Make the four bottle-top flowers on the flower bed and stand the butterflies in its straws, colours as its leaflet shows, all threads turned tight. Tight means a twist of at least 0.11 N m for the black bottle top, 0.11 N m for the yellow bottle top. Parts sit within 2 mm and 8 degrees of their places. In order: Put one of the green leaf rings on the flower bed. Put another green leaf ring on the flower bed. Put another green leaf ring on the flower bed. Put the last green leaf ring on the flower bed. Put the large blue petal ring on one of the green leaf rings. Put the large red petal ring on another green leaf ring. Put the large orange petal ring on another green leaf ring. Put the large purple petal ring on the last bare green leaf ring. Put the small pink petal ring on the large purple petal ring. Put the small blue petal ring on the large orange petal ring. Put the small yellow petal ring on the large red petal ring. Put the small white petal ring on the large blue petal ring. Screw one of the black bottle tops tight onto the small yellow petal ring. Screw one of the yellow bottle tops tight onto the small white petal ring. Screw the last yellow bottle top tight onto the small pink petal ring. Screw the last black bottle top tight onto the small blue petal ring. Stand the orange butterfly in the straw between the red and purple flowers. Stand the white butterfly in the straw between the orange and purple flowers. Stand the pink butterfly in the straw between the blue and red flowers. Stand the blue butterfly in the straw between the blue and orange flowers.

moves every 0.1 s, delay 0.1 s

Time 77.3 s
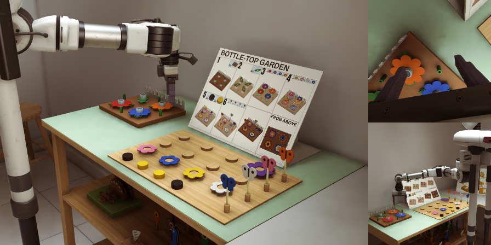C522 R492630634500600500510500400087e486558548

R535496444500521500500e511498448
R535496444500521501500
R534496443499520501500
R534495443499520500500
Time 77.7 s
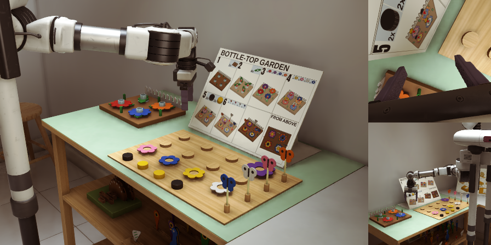C522 R508628610500600500479500402087e491558525

R535495444500520500500
R535495444500520500500
R535495444499520500500
R535495444499521500500
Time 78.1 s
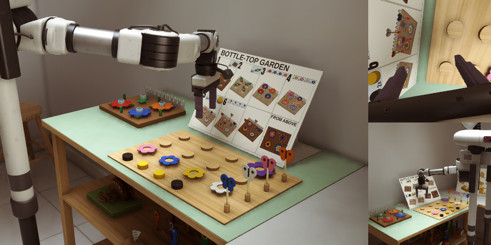C522 R523626586500600500450500413087e491556504

R534495444500521500500e492501466
R534495444500520500500e492500470
R535495444500520500500e492498474
R535495444500520500500
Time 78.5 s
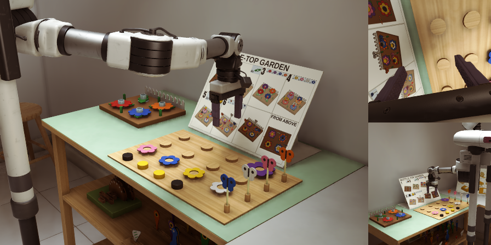C522 R538624562499600500426500433087e487555489

R534495444500520500500
R533498447499520499500
R528509455499517499500
R521522466500512500500
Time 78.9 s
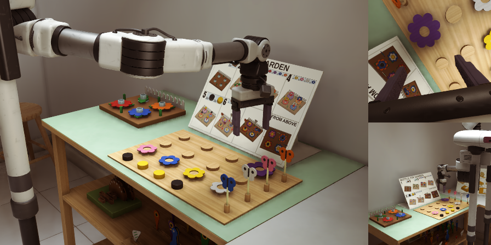C522 R553623538500600500409500458087e484554481

R512534480500507500500
R506538491
R502531498
R500519500
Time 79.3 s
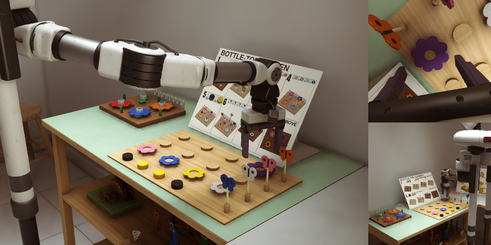C522 R557637531499600500406499466087e484560482

R500508501
hold
R500500500
hold
R500501500
R500504500
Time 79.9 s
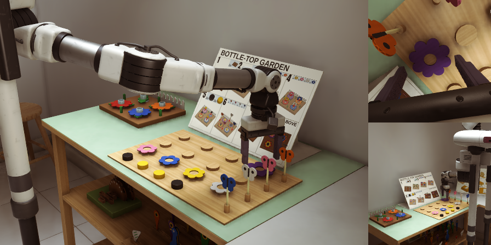C522 R557641531500600500406499466087e484562483

R499508499
R499513499
R500515499
R500512500
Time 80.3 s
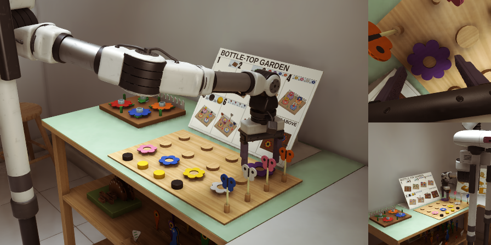C522 R557644530500600500406499466087e484564483

R499508500
R500505500
R500502500500500500483
hold
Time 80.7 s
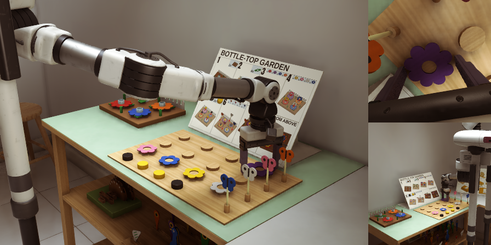C522 R557648530499600500406499466087e484566484

hold
hold
hold
hold
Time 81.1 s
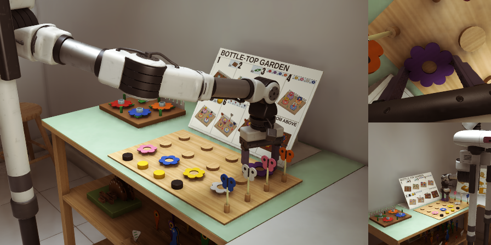C522 R557648531499600500406499466079e484566484

R500498500500500499491
R500492500
R499483501500501500500
R497470506
R492464513500502501500
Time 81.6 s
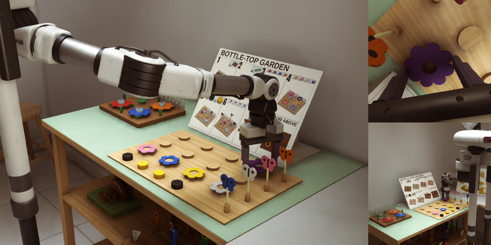C522 R557644531500600500406500466079e483564482

R483468525500504500500
R475478538501506500500e501493500
R469490548501508501500e504500509
R466498552500508501500e506502515
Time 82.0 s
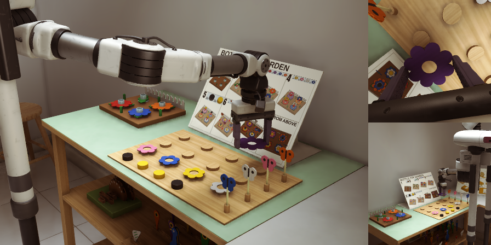C522 R550631541501600500404501472079e484558481

R465501554500508500500e507504519
R465501554500509500500
R465501555501509500500
R465501554501508500500
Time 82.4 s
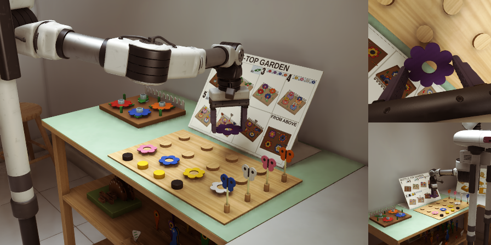C522 R535630564500600499401500484079e487559489

R465501554501508500500
R465501554501509500500
R466501554500509500500
R466500554500509500500
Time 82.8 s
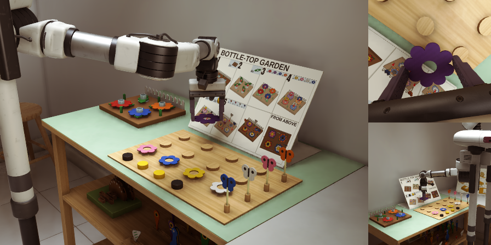C522 R520631587500600500400500498079e490560503

R465500554501508500500
R465500554501508500500
R465501554501509500500e496507547
R465501554501509500500
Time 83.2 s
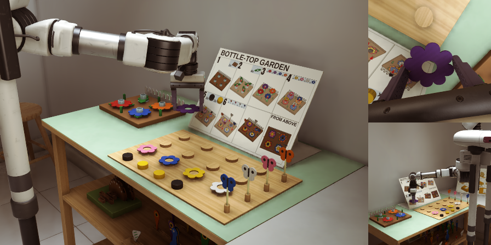C522 R505631611500600500401500510079e491561522

R465501554501508500500
R465500554501508500500
R465500554501509500500
R465500554501509500500
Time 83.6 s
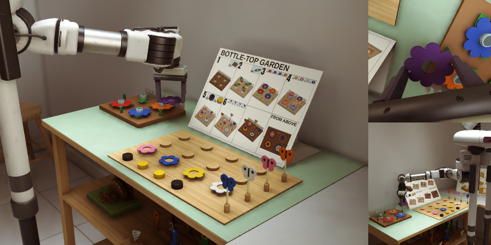C522 R489631634499600500403499523079e487563544

R465500554500508499500
R465499553500508499500
R466499553501508500500
R468502549502508500500
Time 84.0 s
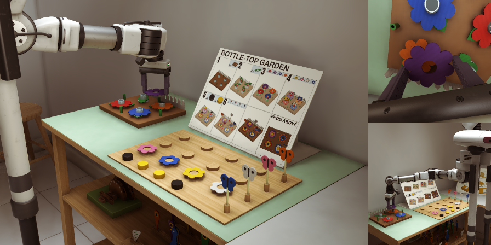C522 R474632657500600499407500536079e475562568

R474508540501506500500
R483513528501504499500
R492516514
R498514505501501500500
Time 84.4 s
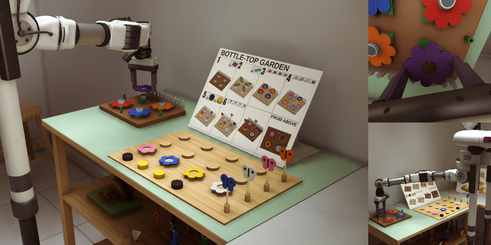C522 R462635674500600499411500545079e459563585

R501508501
R500502500500500500500
hold
hold
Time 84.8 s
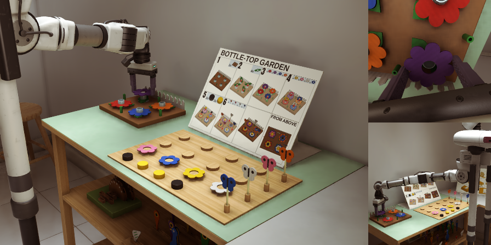C522 R462639675500600500411500546079e457565587

R501501500
R500503499
R499504498
R500504499
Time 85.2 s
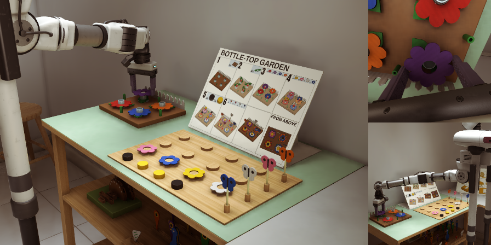C522 R462639675500600500411500546079e457565586

R500504500
R499504500
R500503500
R500504500
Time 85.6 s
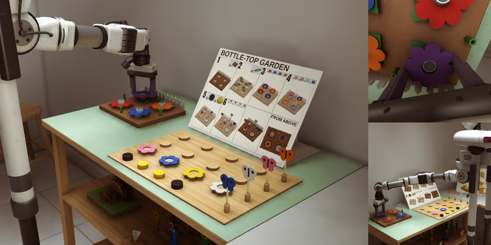C522 R461641675500600500411500546079e457566586

R500505500
R500505500
R500505500
R500505500
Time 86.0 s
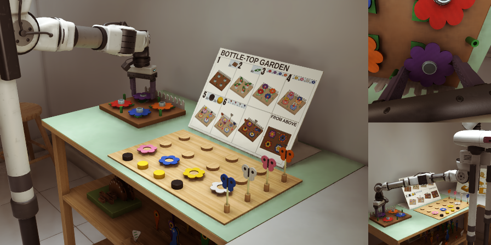C522 R462643675500600500411500546079e456567587

R500504500
R500502500
hold
hold
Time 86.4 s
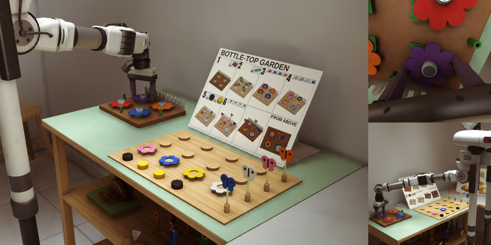C522 R461645675500600500411500546079e456567587

R500500500500499500510
R500500500500499500509
hold
hold
R500498500
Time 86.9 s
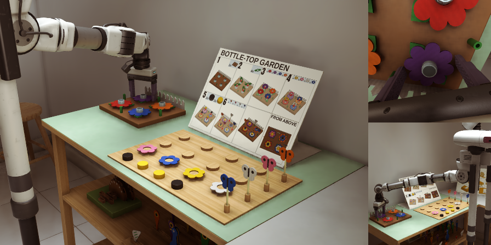C522 R461645675500600500411500545089e456567587

R500491500
R501483497
R502474489
R503472476
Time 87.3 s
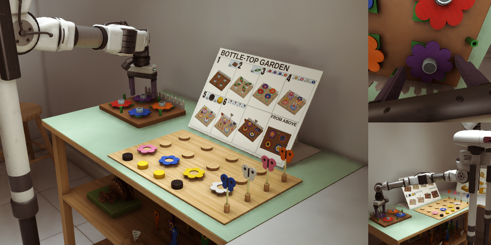C522 R462641675500600500411500545088e458566586

R505482458499498500500e540498459
R507494444499497500477
R508500437
R508502433499498501500
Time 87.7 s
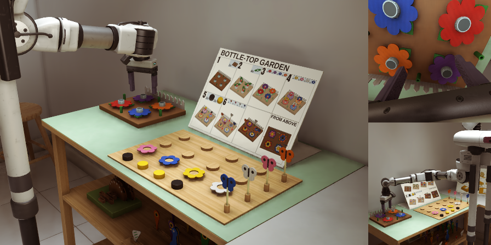C522 R464632658501600500410501543088e474564569

R508502432499497501500
R508502432499497501500
R507503432499497501500
R507502432498497500500
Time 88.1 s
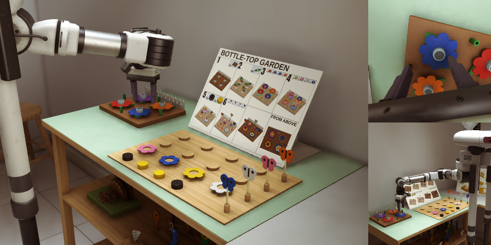C522 R467632630500600501408500539065e487565542

R508502432498497500500e506502436
R508502432499497501500
R508502432499497501500
R508502432499497500500
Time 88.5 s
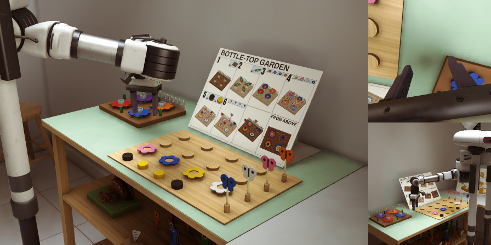C522 R471633601500600501406500535065e490565513

R508502433499497500500
R507503437499497501500
R506509448
R504514463499499500500
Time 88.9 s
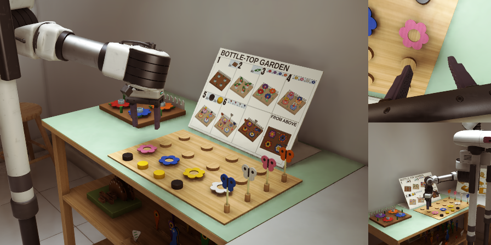C522 R474633573500600501405500531065e484562483

R503516480499499500500
R501515493e496507495
R500509498e498507500
hold
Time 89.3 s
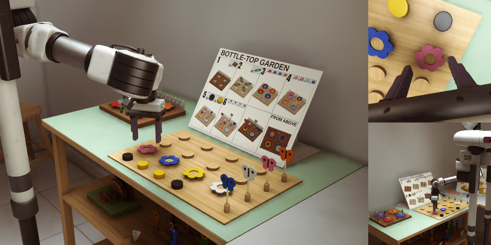C522 R475640563500600500405500530065e480563474

hold
hold
R500506501
R500512501
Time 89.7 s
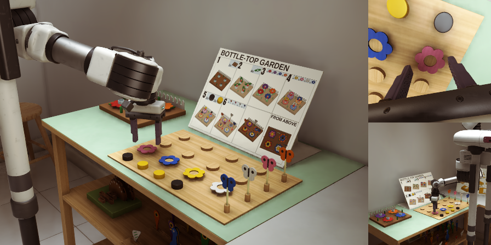C522 R475640562500600500405500530065e479563474

R500514501
R500513500
R500508500
R500503500500500500482
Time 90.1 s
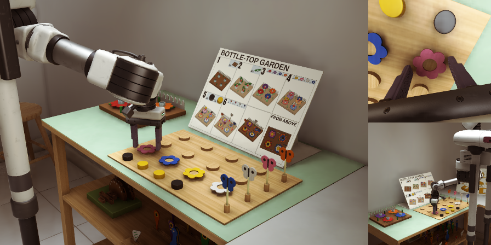C522 R475646563500600500405500530065e479566475

R500501500
hold
hold
hold
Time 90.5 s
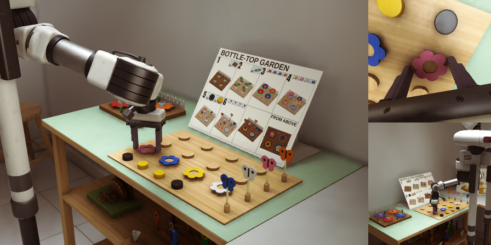C522 R475647563500600500405500530064e479566475

hold
R500499500
R500493500
R500486503
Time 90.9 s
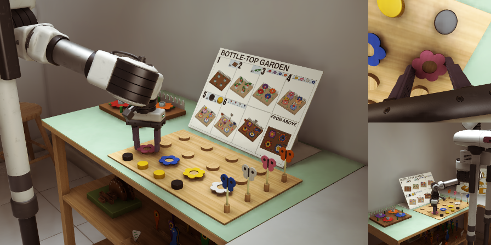C522 R475646563500600500405500530056e479566475

R499480512
R497478524
R495484541500501500500
R493493556e519510555
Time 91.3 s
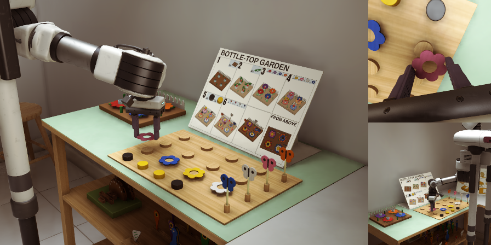C522 R474638570500600500405500530055e482563479

R492497564
R492496566
R492495566
R492496566501501500500
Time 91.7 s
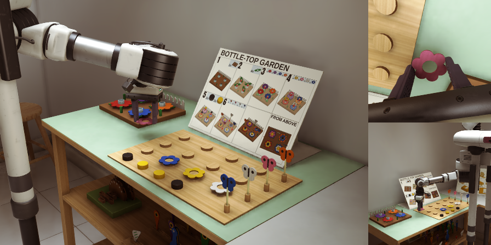C522 R471636597500600499405500531055e489566506

R493496566
R493495566
R493495566502500499500
R493495566
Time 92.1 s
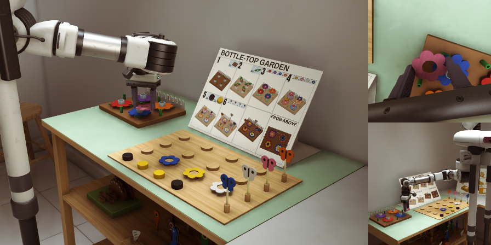C522 R467634626499600499405500532055e488566535

R493495566501501499500
R493495566
R493495565
R494496562
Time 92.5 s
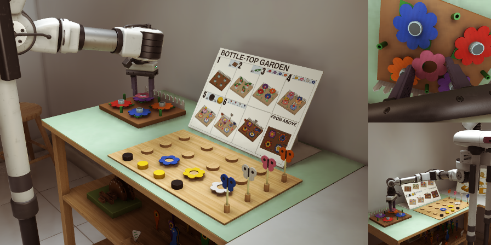C522 R464633654499600498405500533055e478564563

R495503552
R497509539502501499500
R500514522
R502514508
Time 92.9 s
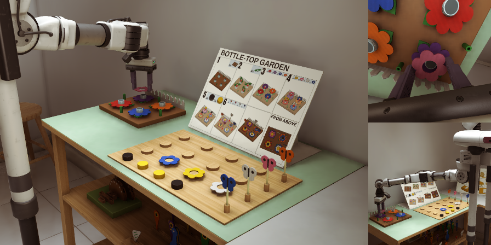C522 R461635674499600499406500533055e461563584

R503510501
hold
hold
hold
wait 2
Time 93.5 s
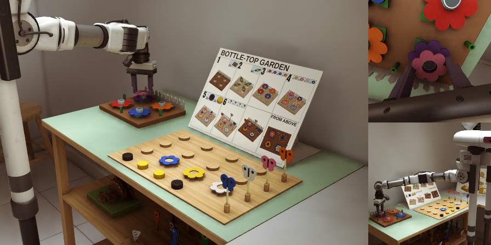C522 R461639675500600500406500533055e458565586

R500502501500499500500
R501503501
R500504501
R500504500
R500504500
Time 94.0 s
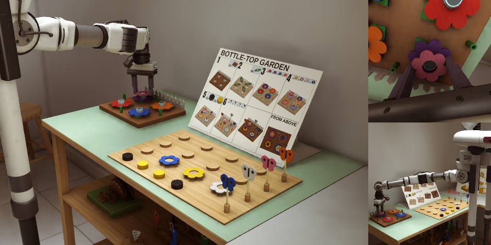C522 R462640675500600500405500533055e457565586

R500503500
R500503500
R500504500
R500506500
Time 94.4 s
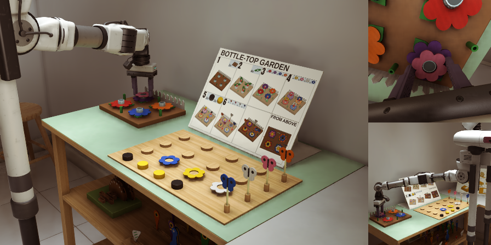C522 R461641675500600500405500533055e457566586

R500505500
hold
hold
hold
